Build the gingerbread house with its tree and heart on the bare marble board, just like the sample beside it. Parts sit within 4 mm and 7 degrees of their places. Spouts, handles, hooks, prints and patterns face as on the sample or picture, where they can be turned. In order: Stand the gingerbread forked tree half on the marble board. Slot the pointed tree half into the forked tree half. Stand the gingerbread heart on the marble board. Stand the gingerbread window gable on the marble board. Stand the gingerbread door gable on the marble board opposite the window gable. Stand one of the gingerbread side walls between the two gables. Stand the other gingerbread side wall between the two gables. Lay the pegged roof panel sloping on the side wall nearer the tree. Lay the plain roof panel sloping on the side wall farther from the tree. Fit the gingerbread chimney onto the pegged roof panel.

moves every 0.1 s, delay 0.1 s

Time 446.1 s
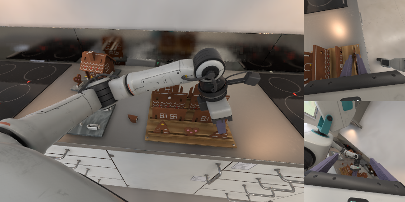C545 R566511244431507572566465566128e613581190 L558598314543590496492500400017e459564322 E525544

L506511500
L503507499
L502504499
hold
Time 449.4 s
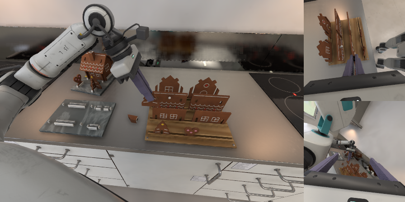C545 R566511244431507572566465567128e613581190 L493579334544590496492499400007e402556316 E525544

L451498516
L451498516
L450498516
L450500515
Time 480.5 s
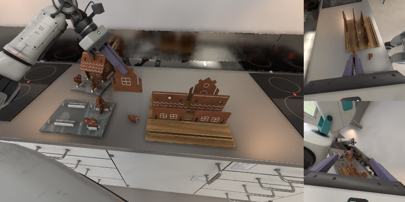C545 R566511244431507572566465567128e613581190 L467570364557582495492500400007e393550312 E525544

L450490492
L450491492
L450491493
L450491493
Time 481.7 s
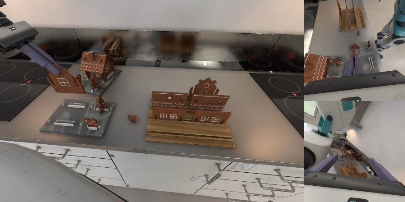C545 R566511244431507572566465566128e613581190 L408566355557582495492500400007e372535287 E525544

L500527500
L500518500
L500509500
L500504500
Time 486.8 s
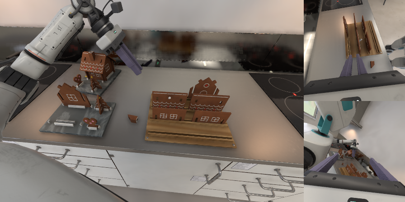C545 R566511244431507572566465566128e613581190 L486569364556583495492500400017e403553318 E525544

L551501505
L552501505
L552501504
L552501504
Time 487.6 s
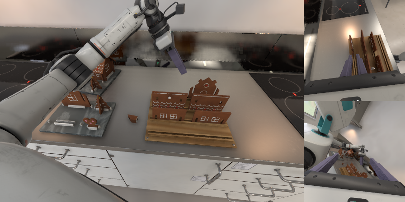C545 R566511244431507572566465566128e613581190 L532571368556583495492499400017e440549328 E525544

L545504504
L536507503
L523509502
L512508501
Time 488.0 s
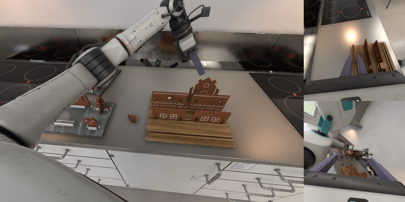C545 R566511244431507572566465566128e613581190 L550573369556583495492499400017e459544326 E525544

L505506501
L502504500
hold
hold
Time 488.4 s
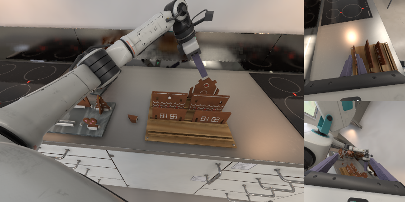C545 R566511244431507572566465566128e613581190 L553575370556583495492500400017e461544326 E525544

hold
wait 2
L504505500
L508511500
L513518499
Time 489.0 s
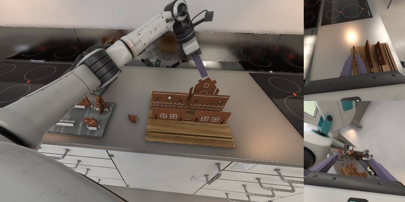C545 R566511244431507572566465566128e613581190 L553576370556583495492500400017e462544326 E525544

L515522498
L514520498
L510515499
L506509500500499499500
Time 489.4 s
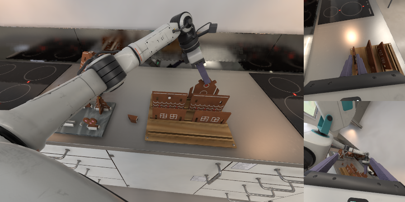C545 R566511244431507572566465566128e613581190 L559585369556583495492500400017e467547324 E525544

L503504500
L501501500500500500500
hold
L500500500
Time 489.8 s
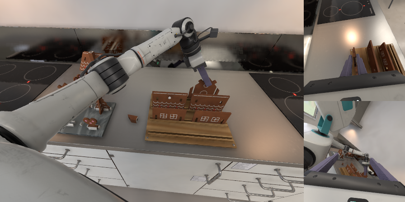C545 R566511244431507572566465566128e613581190 L561587369557582495493500400017e468548323 E525544

L500500501500500500491
hold
hold
hold
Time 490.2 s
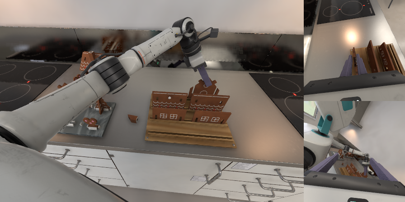C545 R566511244431507572566465566128e613581190 L561587369557582495492499400017e468548323 E525544

L500499500
L500494500
L500487500
L500475500
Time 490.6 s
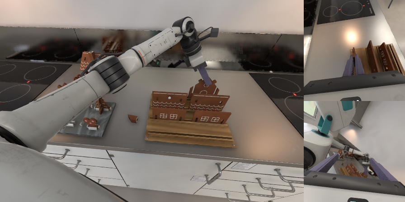C545 R566511244431507572566465566128e613581190 L561586369557582495492499400007e468547323 E525544

L499465500
L499458500
L496458499
L484463498
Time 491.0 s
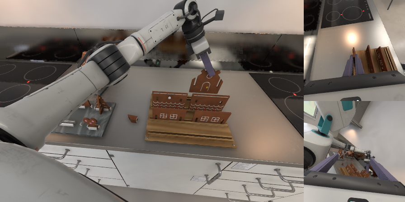C545 R566511244431507572566465566128e613581190 L560572369557582495493500400007e470539323 E525544

L470470498
L458478498
L451485496
Re500501500 L448491495e454516508
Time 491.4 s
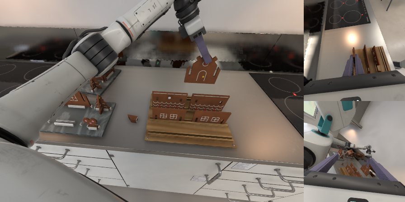C545 R566511244431507572566465567128e613581190 L549559368557582496493500400007e459536326 E525544

L447495495
L446497495
L446498495
L447498494
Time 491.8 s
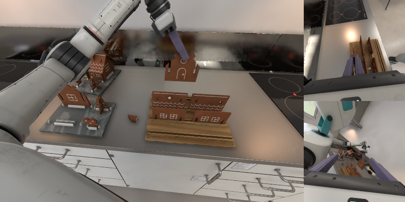C545 R566511244431507572566465567128e613581190 L526555366557582496493500400007e439542329 E525544

L447498493
L447498492
L447498491
L448499489500500500500
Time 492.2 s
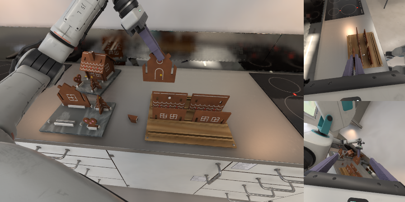C545 R566511244431507572566465567128e613581190 L502554362557582496493500400007e420545326 E525544

L448499488
L448498487
L448498487
L449498485
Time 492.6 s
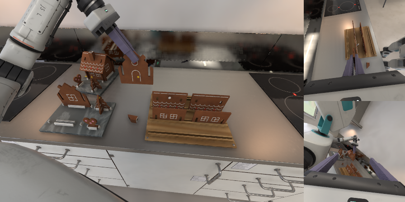C545 R566511244431507572566465567128e613581190 L479554357557582496493500400007e401547318 E525544

L450497484
L450497483
L450498482
L450499481
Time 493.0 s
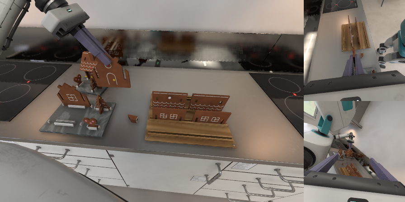C545 R566511244431507572566465567128e613581190 L457553350557582496493500400007e384544305 E525544

L450498481
L451498480
L451499480500501501500e481465452
L450501480e488472457
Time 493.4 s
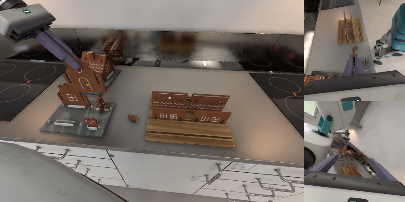C545 R566511244431507572566465567128e613581190 L435552341558582496493500400007e370531283 E525544

L451504481e492479461
L453510482e494488464
L458517483
L471526488
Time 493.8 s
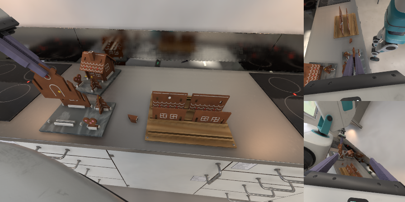C545 R566511244431507572566465567128e613581190 L414554333558582496493501400007e365521265 E525544

L485533494
L494539498
L498541499
L500531500
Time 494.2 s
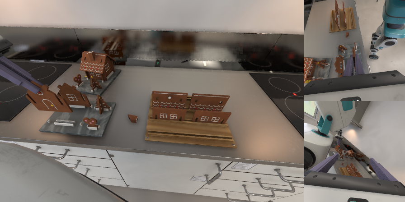C545 R566511244431507572566465567128e613581190 L405568329558582496492500400007e365521258 E525544

L500519500
L500510500
L500505500
L500502500
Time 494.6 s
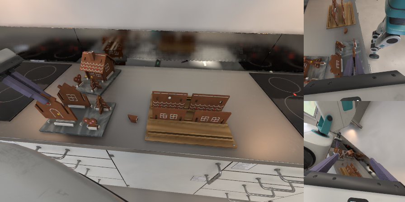C545 R566511244431507572566465566128e613581190 L405578329557582496492500400007e364521257 E525544

hold
hold
hold
hold
L500505500
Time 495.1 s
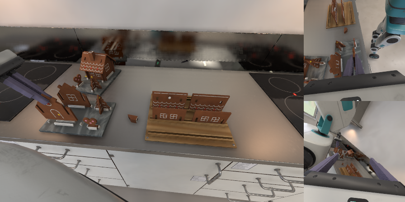C545 R566511244431507572566465566128e613581190 L405578329557582496492500400007e364521257 E525544

L499510500
L499512500
L500512500
L500510500
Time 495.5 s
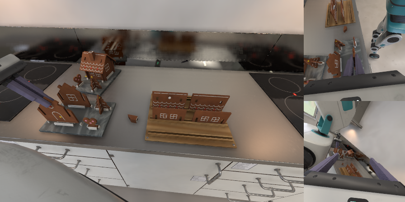C545 R566511244431507572566465566128e613581190 L405583329557582496492500400007e364522257 E525544

L500507500
L500505500
L500504500
L500502500
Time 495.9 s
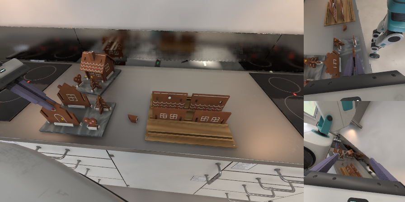C545 R566511244431507572566465566128e613581190 L405586329557582496492500400007e364522258 E525544

hold
hold
L500501500500500500510
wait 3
L498497500
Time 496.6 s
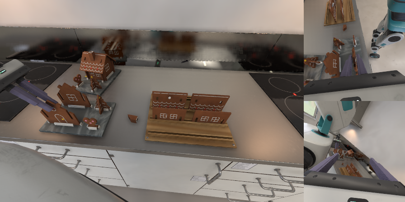C545 R566511244431507572566465566128e613581190 L405586329557582496492500400017e364522258 E525544

L495492500
L489484501
L483474502
L483469502
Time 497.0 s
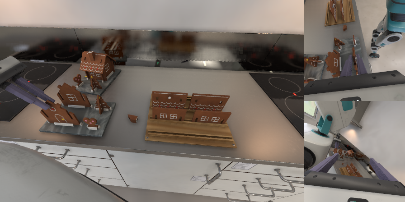C545 R566511244431507572566465566128e613581190 L402583329557582496492500400017e364522258 E525544

L488470501
L498475506500501499500
L509482516500503497500
L519486527501505495500
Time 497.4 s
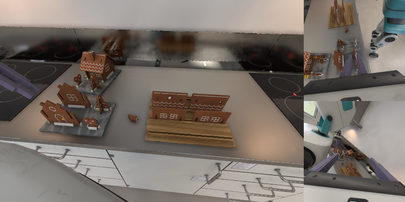C544 R566511244431507572566465566128e613581190 L398570331558582496492501400017e365521260 E525544

L526488536502507493500
L530488541503508492500
L532489543503507492500
L533491543503507492500
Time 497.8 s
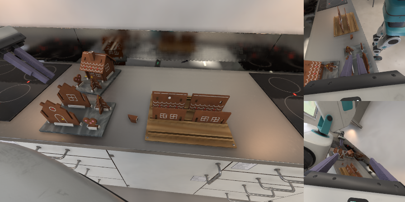C545 R566511244431507572566465566128e613581190 L408564345565576492482504402017e368530278 E525544

L535492541504507493500
L539495537503507494500
L544497530503505496500
L549501521502503498500e522504522
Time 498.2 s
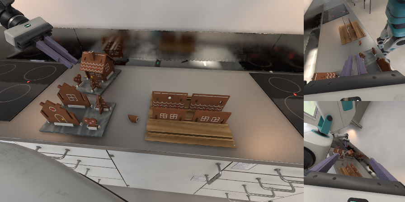C545 R566511244431507572566465566128e613581190 L423560363571569487472511405017e382542303 E525545

L551505511502501500500
L552508502501500502500
L551511494500498503500
L549513487500496505500
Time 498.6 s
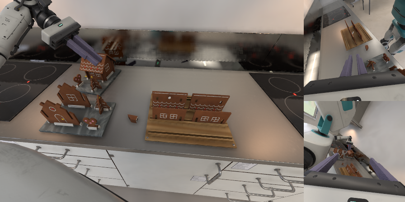C545 R566511244431507572566465566128e613581190 L445562369571569486469513406017e390545310 E525544

L547514482500496506500
L546515479499495506500
L545516476499495506500
L543516474499495507500
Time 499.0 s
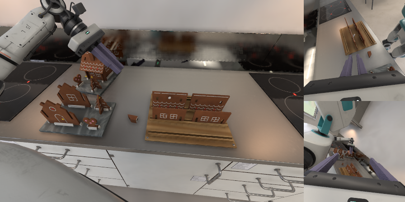C545 R566511244431507572566465567128e613581190 L467568362565575490474509404017e389547309 E525544

L542516473498494507500
L542515474498494507500
L542516474499494508500
L542516473499495508500
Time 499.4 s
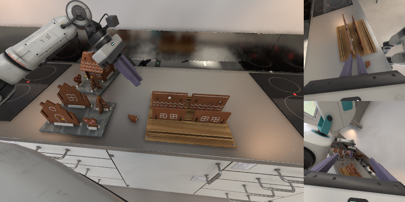C545 R566511244431507572566465566128e613581190 L486575351556582493481505402017e394550312 E525544

L542515473498495507500
L540516475498495507500
L536517478499495506500
L528516484499496504500
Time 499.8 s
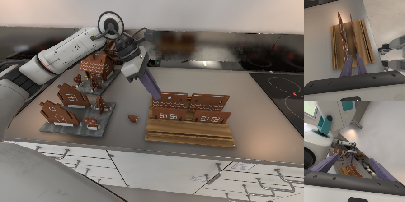C545 R566511244431507572566465566128e613581190 L504583339546589496489501401017e408553320 E525544

L517513492
L508510498
L503507499500500500500
L501503500
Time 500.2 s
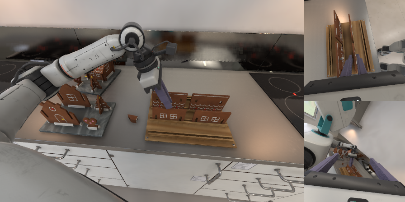C545 R566511244431507572566465566128e613581190 L513589335543590496492500400017e415555323 E525544

hold
L500500500
hold
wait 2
L502505500e499498500
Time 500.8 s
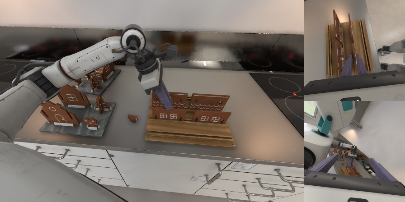C545 R566511244431507572566465566128e613581190 L513590335543590497492500400017e416555323 E525544

L504510500
L506516500
L508520499
L508517500
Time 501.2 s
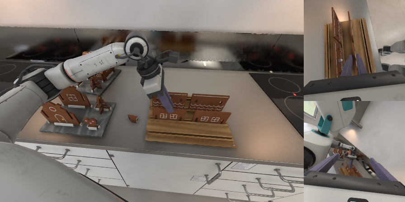C545 R566511244431507572566465566128e613581190 L515595335543590497492500400017e416556323 E525544

L506511500
L503506500
L501504500
L501502500
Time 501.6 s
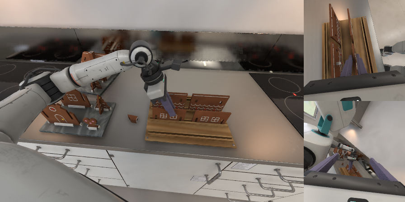C545 R566511244431507572566465566128e613581190 L517600335543590497492500400017e418559323 E525544

hold
hold
L500499500500500500491
hold
L500500500
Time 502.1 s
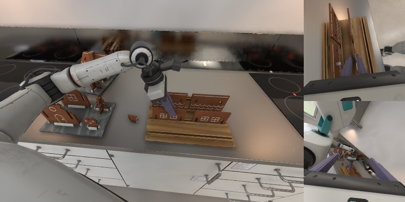C545 R566511244431507572566465566128e613581190 L518600335543590497492500400017e418559323 E525544

hold
hold
hold
L500499500
L500495500
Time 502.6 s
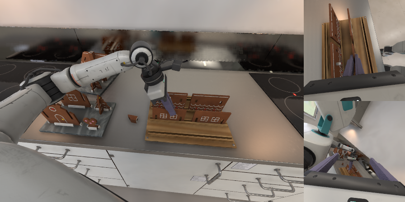C545 R566511244431507572566465566128e613581190 L518600335543590497492500400007e418559323 E525544

L499489500
L497483500500499500500
L493479501500497500500
L480480503500493500500
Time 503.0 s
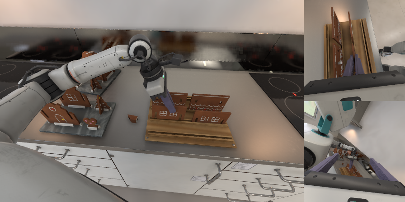C545 R566511244431507572566465566128e613581190 L517594335543590497494500400007e418557323 E525544

L467484504499488500500
L457485506500484500500
L452484506500483500500
L451483506499483500500
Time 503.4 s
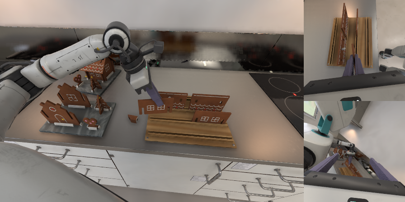C545 R566511244431507572566465567128e613581190 L501587337543590506513500401007e406553319 E525544

L451483506499482501500
L451483506500482501500
L451483506500482500500
L450483506500483500500
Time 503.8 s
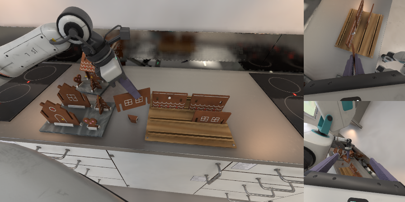C545 R566511244431507572566465567128e613581190 L479579339540590517540500408007e388546308 E525544

L450483506500483501500
L450483507500482501500
L450483507500482501500
L450483506500482500500
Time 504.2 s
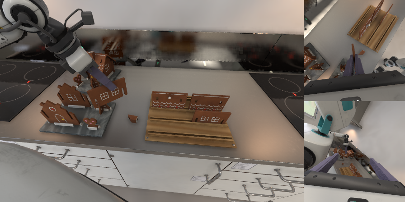C545 R566511244431507572566465567128e613581190 L457571342534590528563500423007e374537292 E525544

L450483506500482500500e484488464
L449483506500482501500e489490468
L449483506499482501500e490491469
L449483505499482501500e493492473
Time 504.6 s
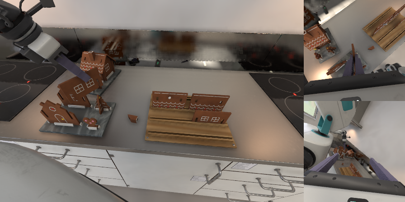C545 R566511244431507572566465567128e613581190 L435563344525590536582500443007e367530275 E525544

L450482505500482500500e495494476
L450483505500482500500e496496479
L449485505500482501500
L450486505500483501500
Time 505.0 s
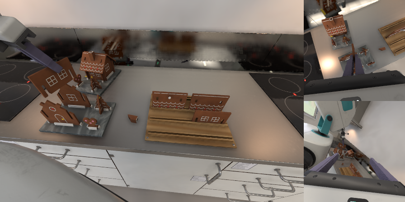C545 R566511244431507572566465566128e613581190 L412556346515590541595499468007e364528264 E525544

L453488505500484501500
L461493504500486501500
L472500503501490501500
L486512501501495501500
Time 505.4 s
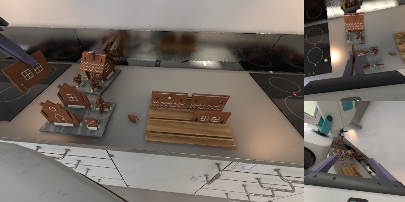C545 R566511244431507572566465566128e613581190 L394552348505590543599499490007e364525258 E525544

L496520500500498500500
L500520500
L500516500
L500510500
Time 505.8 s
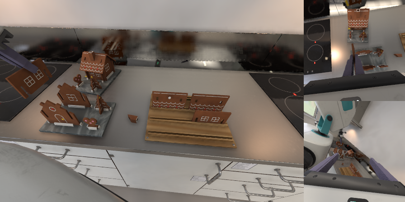C545 R566511244431507572566465567128e613581190 L391560348504590543600500493007e364525254 E525544

L500505500
hold
hold
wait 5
L500506500
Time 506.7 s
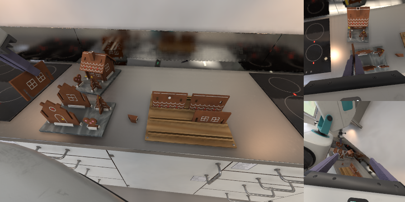C545 R566511244431507572566465566128e613581190 L391562348503590543600500493007e364525252 E525544

L500513499
L501521499
L501527500e499504493
L500526500
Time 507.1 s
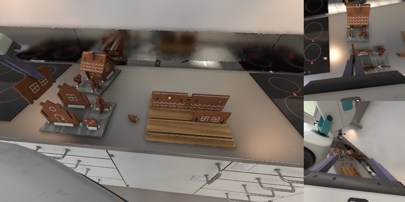C545 R566511244431507572566465566128e613581190 L392567348503590543600500493007e364525251 E525544

L500521500
L500520499
L500521499
L500518500
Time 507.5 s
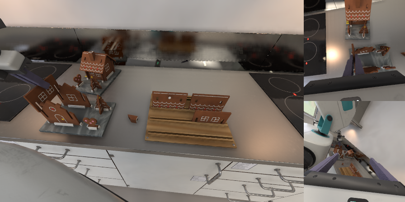C545 R566511244431507572566465566128e613581190 L392578348503590543600500493007e363525249 E525544

L500513500
L500509499
L500505500
L501505500
